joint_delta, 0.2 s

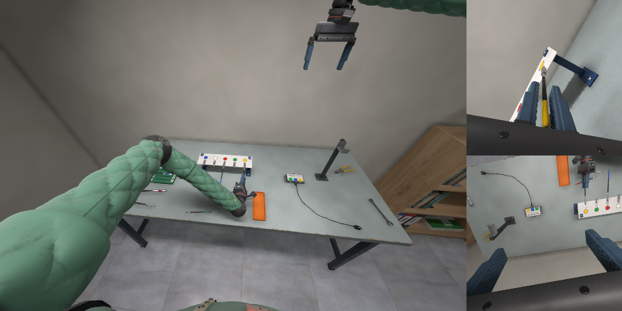R joints 124 47 -107 93 -67 97 -136, 800 -296 742, 0 0 -100, 0 100 0, 110. L joints 75 11 -138 92 -25 -91 -117, 784 -35 119, 99 -14 2, -2 -26 -97, 16. Torso joints 913. Camera 151 0 879, 74 3 -67, 4 -100 0

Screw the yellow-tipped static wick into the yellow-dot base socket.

R499500500500500500499500 L500499501500501501499500
